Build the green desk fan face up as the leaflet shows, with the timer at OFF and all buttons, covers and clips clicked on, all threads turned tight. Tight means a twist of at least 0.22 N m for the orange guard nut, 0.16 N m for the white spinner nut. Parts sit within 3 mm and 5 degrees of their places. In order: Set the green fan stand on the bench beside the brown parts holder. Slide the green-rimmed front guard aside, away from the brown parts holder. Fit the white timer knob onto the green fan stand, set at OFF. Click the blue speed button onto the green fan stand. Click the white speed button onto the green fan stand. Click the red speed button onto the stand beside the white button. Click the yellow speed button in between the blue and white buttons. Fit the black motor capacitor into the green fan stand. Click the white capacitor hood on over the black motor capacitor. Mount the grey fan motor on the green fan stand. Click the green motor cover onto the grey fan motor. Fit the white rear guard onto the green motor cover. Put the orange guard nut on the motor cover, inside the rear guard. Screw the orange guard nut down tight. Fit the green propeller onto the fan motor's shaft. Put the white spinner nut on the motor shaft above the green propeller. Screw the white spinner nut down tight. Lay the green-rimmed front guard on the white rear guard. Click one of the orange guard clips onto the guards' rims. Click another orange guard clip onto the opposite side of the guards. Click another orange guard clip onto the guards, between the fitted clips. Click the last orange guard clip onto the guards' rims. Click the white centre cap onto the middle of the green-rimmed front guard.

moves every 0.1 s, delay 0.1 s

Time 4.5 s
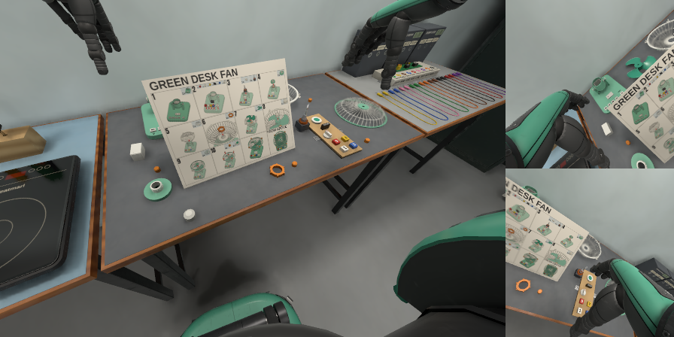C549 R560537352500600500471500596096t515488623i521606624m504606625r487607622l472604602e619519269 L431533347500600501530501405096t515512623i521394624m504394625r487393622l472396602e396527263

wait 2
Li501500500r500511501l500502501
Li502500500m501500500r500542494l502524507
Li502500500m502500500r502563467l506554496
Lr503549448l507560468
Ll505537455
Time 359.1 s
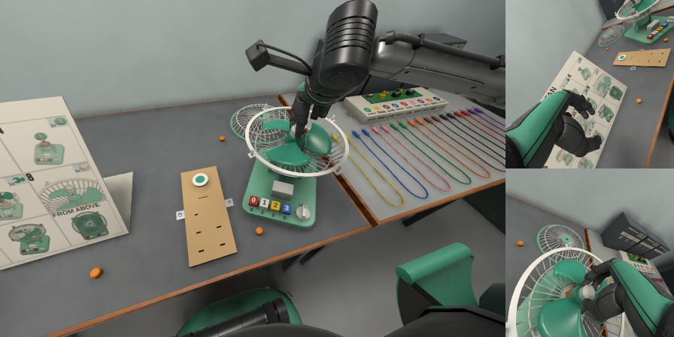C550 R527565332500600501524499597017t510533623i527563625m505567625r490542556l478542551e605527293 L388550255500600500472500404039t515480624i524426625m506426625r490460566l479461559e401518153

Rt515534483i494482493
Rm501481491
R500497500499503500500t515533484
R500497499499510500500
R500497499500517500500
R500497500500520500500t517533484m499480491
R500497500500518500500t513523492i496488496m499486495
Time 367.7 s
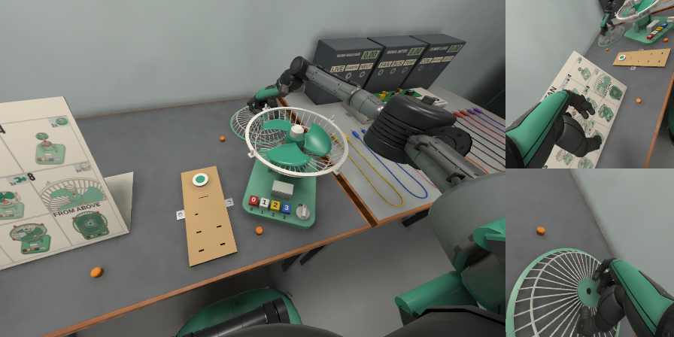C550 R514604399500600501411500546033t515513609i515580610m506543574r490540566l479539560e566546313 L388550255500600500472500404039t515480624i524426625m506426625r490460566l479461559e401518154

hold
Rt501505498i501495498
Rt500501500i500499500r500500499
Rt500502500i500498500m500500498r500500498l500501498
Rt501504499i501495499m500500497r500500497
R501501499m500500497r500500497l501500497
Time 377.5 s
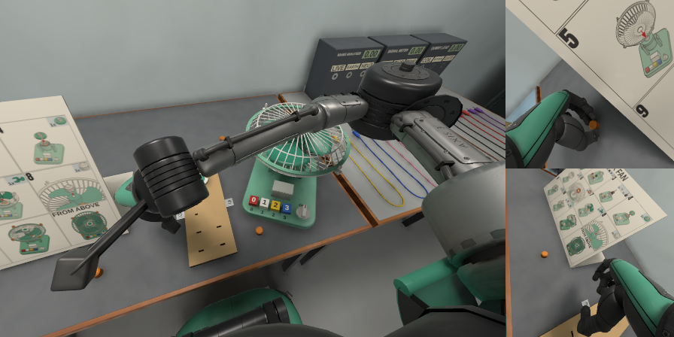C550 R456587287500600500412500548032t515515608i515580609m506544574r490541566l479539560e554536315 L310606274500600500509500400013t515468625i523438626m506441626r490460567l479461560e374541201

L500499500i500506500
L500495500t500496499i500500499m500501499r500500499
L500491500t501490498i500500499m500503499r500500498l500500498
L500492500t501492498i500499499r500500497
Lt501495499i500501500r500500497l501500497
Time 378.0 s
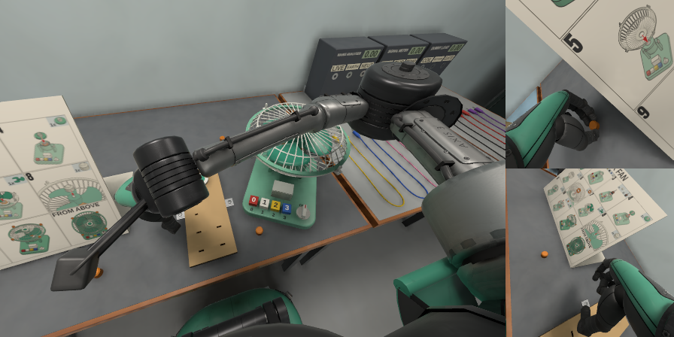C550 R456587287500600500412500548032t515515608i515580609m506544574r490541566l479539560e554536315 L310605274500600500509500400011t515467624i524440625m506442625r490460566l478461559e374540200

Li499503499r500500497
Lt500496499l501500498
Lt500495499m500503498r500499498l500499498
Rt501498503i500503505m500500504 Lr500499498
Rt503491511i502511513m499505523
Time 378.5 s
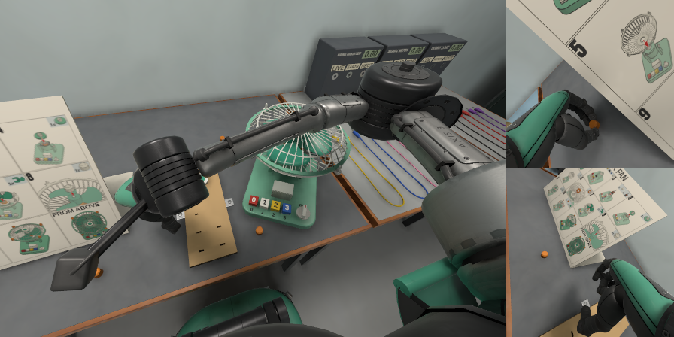C550 R456587287500600500412500548032t515514608i515580609m506544574r490541566l479539560e554536315 L310604274500600500509500400010t515467625i523439625m506443625r490459561l479460555e374540200

Rt503483515i503520515m499523542
Rt498479511i505520508m500554543
Rt499484504i506509503m501555526
Rt498491499i505504499m501535506
Rm501515500
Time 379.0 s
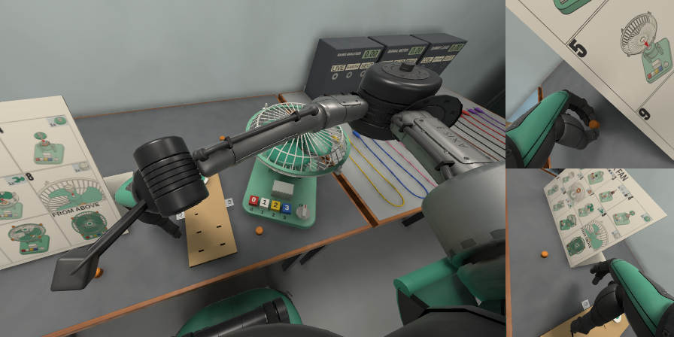C550 R456587287500600500412500548096t516490624i522605625m506598626r490541566l479539560e554536315 L310604274500600500509500400010t515467625i523439625m506443625r490459560l479460555e374540200

hold
hold
hold
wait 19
R498500499t500502501i501502500 L500496500
R486501491500502500500t500512502i501497500m500494500 L499482500
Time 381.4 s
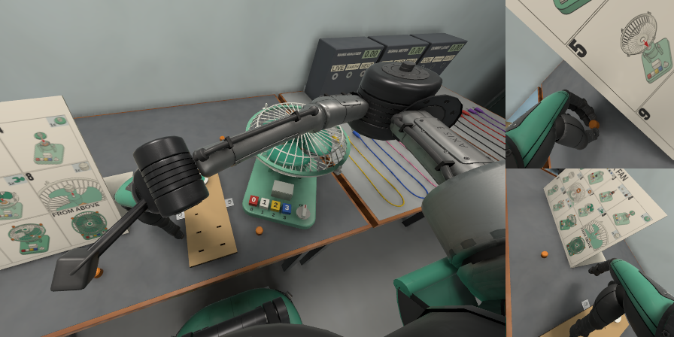C550 R456587287500600500412500548096t515488623i523602626m506606626r490541566l479539560e554536315 L310604274500600500509500400010t515467625i523439625m506443625r490459560l479460555e374540200

R473501483500503500500t500517502i500490500m500488500 L497465500
R463502475500504500500i500489500m500489500 L494453499
R458503472500505500500t500509499i500490499m500489499e443501489 L491448499500499499500t499494499m500502500r500499499l500500499
R456505471500505500500t500509500i500490500m500488500 L489445500
R456507472501505500500t500511500i500489500m500488500e446512479 L488445501500499500500t499494498
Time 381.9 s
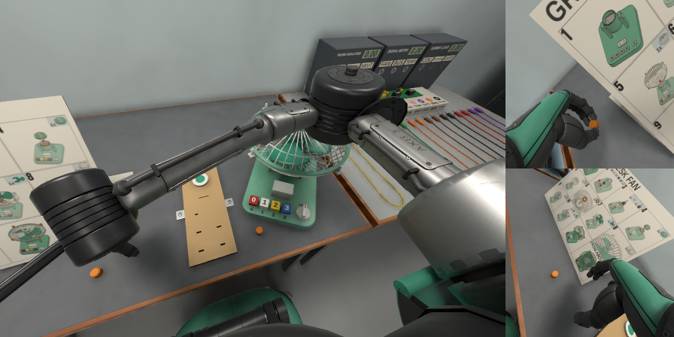C550 R437588275500600500416501555064t515508625i524586625m506589625r490541566l479539560e528537311 L306580274500600501510500401010t514466625i523439625m506442626r490458560l478460554e374537202

R463515476500505500500t500512500i500488500m500488500e457529476 L491445501t500494498
R472521481500504501500t500509500i500488500m500488500e471537477 L496445501499499500500t501493498m500504498r499500499l500500499
R485521490t500509500i500489500m500488500e487532484 L507446500499498500500t501493498i500503499
R495517497t500507500i500495500m500495500e497521492 L519448500r500500498l500499499
R500509500t500504500i500496500m500495500e502511498 L530453499500499500500r500499499
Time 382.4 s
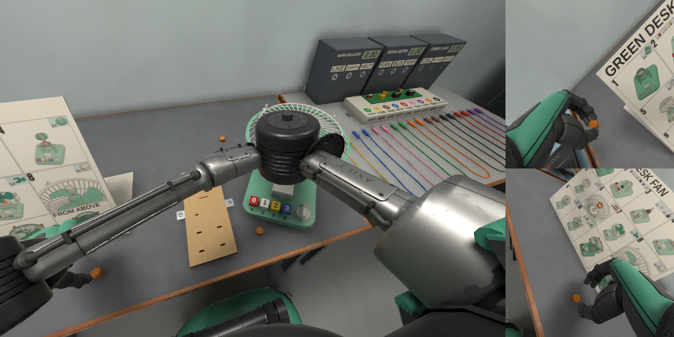C550 R424597267500600500419500559032t515523625i524569626m506571625r490541566l479539560e515551302 L307553274500600500513500401010t515466624i524439625m507443625r490458558l478459553e373532208

Rt500501500m500499500 L537458499500499500500r500499499
Rt500507498i500494499m500495499r500500499l500500499 L543462501500499500500
R502500502t500503499i500498499m500499499r500499500 L547465502500499500500
Rt499500500i500501500m500499500l500501500 L549469501500499499500
Rt500497501 L549471500500499499500
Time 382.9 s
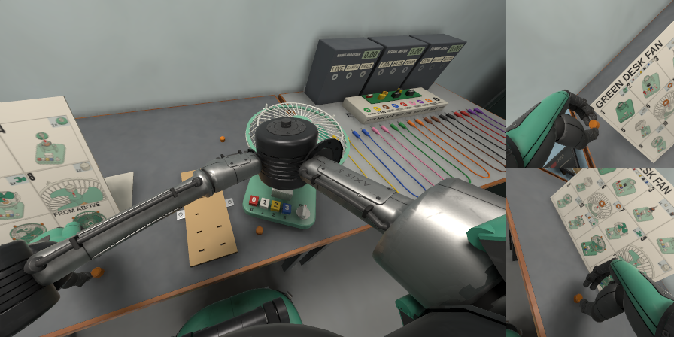C550 R424598267500600500419500559024t515528624i524566625m506568625r490540565l479539559e515552302 L329534274499600500515500401010t515466624i524439625m507443625r490457558l478459553e375528194

L550473500500499499500
L552475500500499499500
Rl500499500 L554479500500499499500
L555485501500499499500e504498488
L556495501500499499500e505499486
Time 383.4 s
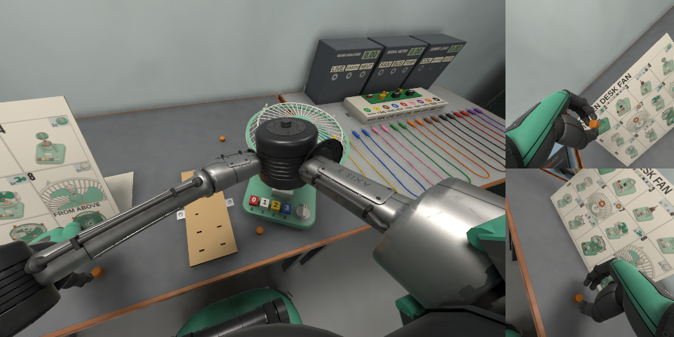C550 R424598267500600500419500559026t515526625i524567625m506568625r490540566l478539560e515552302 L352523273499600500517500402010t515466624i524439625m507443625r490457558l478459553e377525187

L555507501500499499500
L549522501500499499500
L542535501500499499500
L532545501500499499500
L523551501500499499500
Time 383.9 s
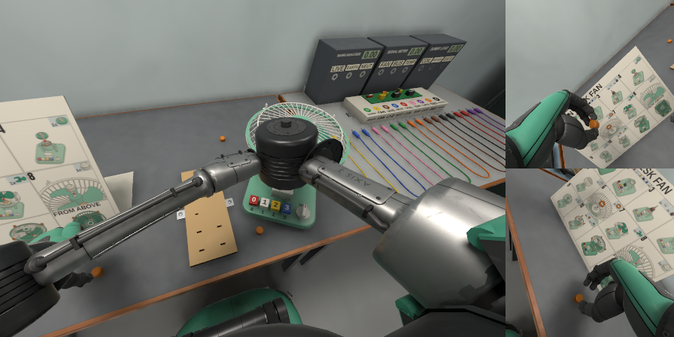C550 R424598267500600500419500559026t515526625i524567625m506568625r490540566l478539560e515552302 L377532272499600500520500402010t515466624i524439625m507443625r490457558l478459553e383523175

L515554501
L510554501500499499500
L506549501e508499489
L503541501t502493498m499504498l501500499
L502524502
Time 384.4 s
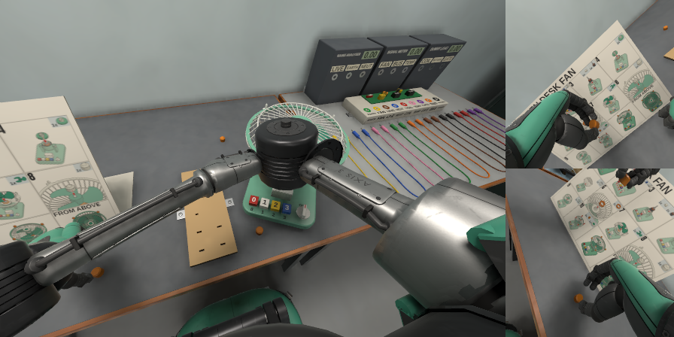C550 R424598267500600500419500559026t515526625i524567625m506568625r490540566l478539560e515553302 L382561272500600500521500402009t515466624i524439625m506443625r490457558l478459553e390521165

hold
Lt500495498
Lt500496499m500503499r500500501l500500501
Lr500501501
Ll500501502
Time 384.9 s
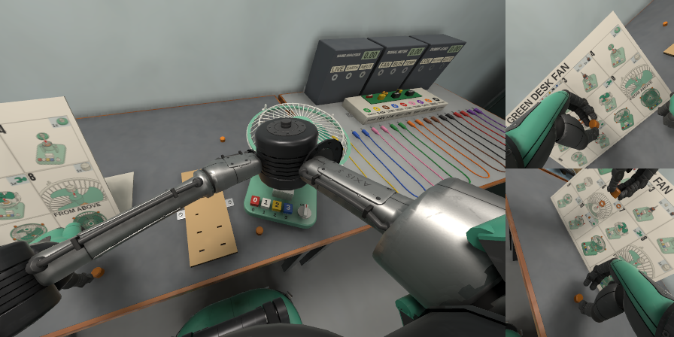C550 R424599267500600500419500559026t515526625i524567625m506568625r490540566l478539560e515553302 L383564272500600500521500402010t516466624i524439625m506443625r490458558l478459552e390520165

Li499502500m500502499r500500501
L501499502
hold
L501500502
hold
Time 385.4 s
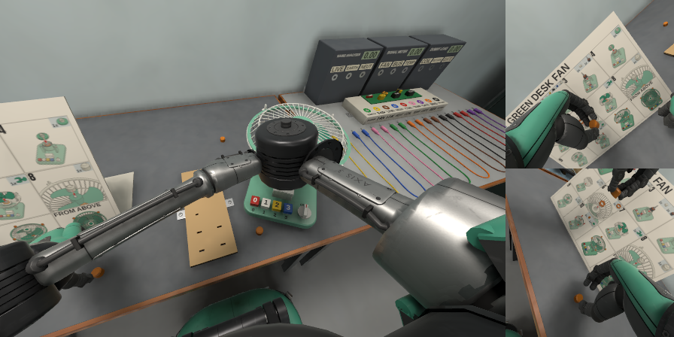C550 R424599267500600500419500559026t515526625i524567625m506568625r490540566l478539560e515553302 L383563273500600500521500402010t516466624i524439626m506443625r490458559l478460554e390520165

hold
Re499494502
Re498483504
Re496475505
Re496472504
hold
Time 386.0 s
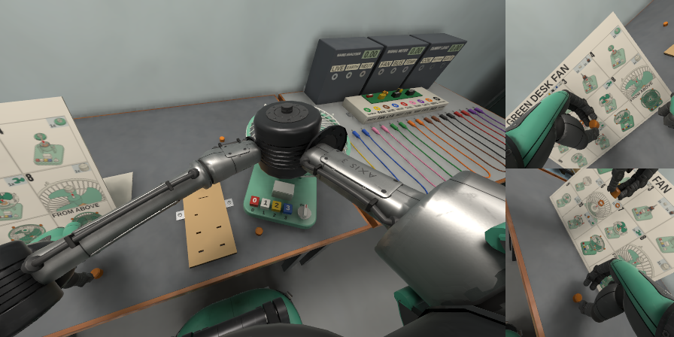C550 R424598267500600500419500559026t515526625i524567625m506568625r490540566l478539560e514546303 L383563273500600500521500402010t516466624i524439626m506443625r490458559l478460554e390520164

Re498490500
Lt499495499i500503499
hold
hold
R501504500e501507500
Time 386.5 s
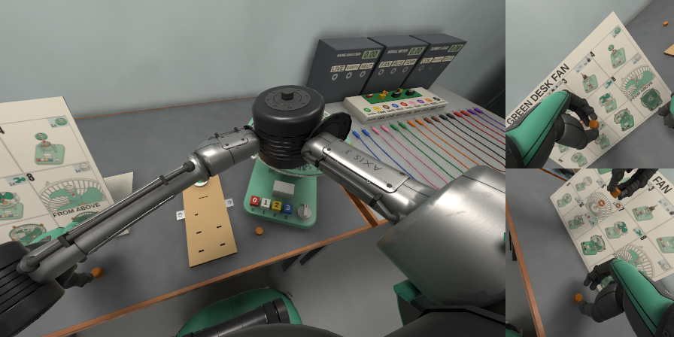C550 R424598267500600500419500559026t515526625i524567625m506568625r490540566l478539560e513541304 L383563273500600500521500402010t515466625i524440625m506443625r490458559l478460554e390520164

R503510500e503513499
R503514500e503516499
R501514500e502515498
R500515500e502517497
R500513500t500504500i500497500m500497500e502516496
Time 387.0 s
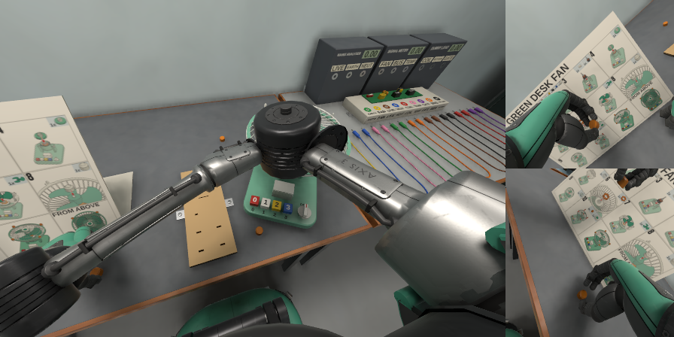C550 R425605267500600500419500559026t515526625i524567625m506568625r490540566l478539560e515549303 L383563273500600500521500402010t515466625i524440625m506443625r490458559l478460554e390520164

R500510500t500506500i500495500m500495500e502514497
R500505500t500506500i500495500m500495500e502511498
Rt500506500i500495500m500495500e501508498
Rt500505500i500495500m500495500
Ri500495500m500498500
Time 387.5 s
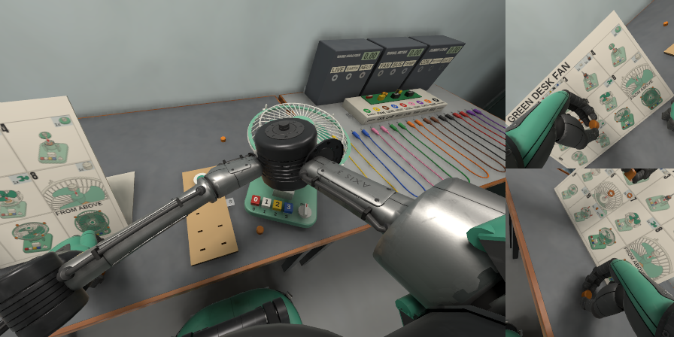C550 R425608267500600500419500559013t516533625i524560626m506561626r490540566l478539560e516553303 L383564273500600500521500402010t515466625i524440625m506443625r490458559l478460554e390520165

Rt499500500i500495500m500500499
Rt499500499i500495500
Ri500494500
R503496503t500505499i500499499
R503492503t501509498i499499499m500497499r500501499l501501498e502504500
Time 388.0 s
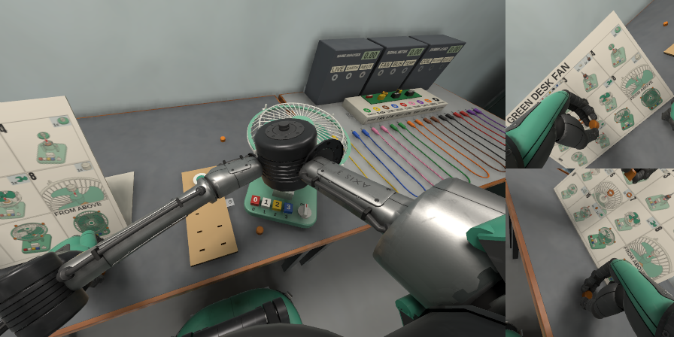C550 R425607267500600500419500559010t515532625i524554626m506562625r490540566l478539560e516553303 L383564273500600500521500402010t515466625i524440625m506443625r490458559l478460554e390520165

R502493503t501508498i499501499r500500498e501504499
Rt500505498i499499499r500500497l501500497e501504499
R503501504t500504499l500500498
Rr500501498l500500498
R503497504t500505499m500496499r499501498l500501498
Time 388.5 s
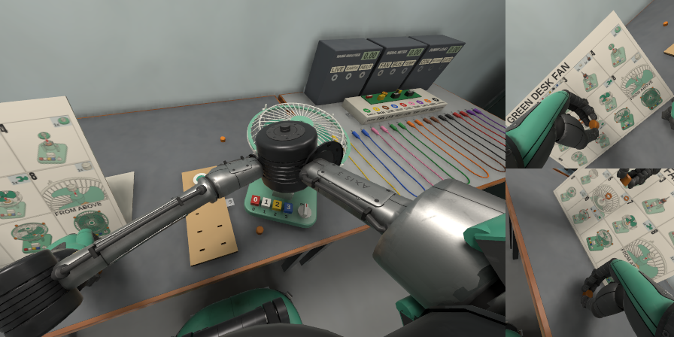C550 R425605267500600501419500559008t515535624i523554625m506562625r491540562l479539556e516554303 L383564273500600500521500402010t515466625i524440625m506443625r490458559l478460554e390520166

R504483504499501500500e501501500
R506466506499502500500r500501498
R512456508499503499500l500500499
R517451514500504500500t500506498i500498500m500495498r500501498e507474512
R523451518500504500500t500507498l500501499e514457518
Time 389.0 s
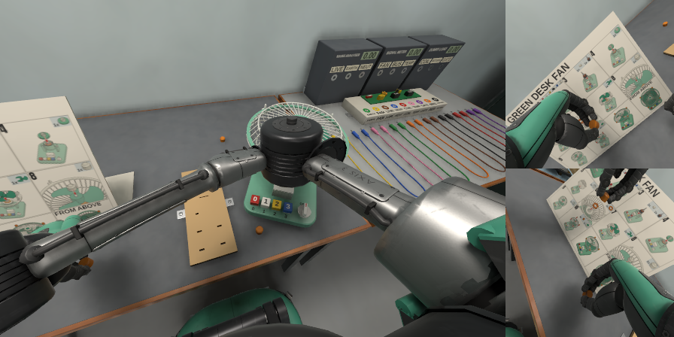C550 R429588269500600500421500562008t516535624i523554625m506562625r490542560l478540554e517549305 L383563273500600500521500402010t515466625i524440625m506443625r490458559l478460554e390520165

R527454519500504500500l500501499e522448520 L501497502
R532458519500504499500r500500499l500501499e528459517 L506484504500499500500
R536462521500504499500e535476515 L514472510
R540468525500504499500r500501499e540487513 L527471522500498500500
R543473528500504500500e544491511 L537478532500498500500
